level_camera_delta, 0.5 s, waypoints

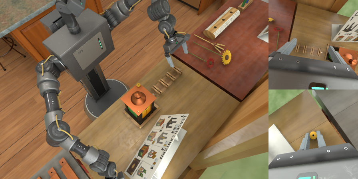R -170 1124 -48, 23 83 -52, -91 0 -41, 24. L 180 798 603, 35 88 -31, -71 3 -71, 110. Base. Camera 1142, -7 88 46, 100 8 0

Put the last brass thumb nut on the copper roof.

R502456508502493502476 L500500500 B500500500
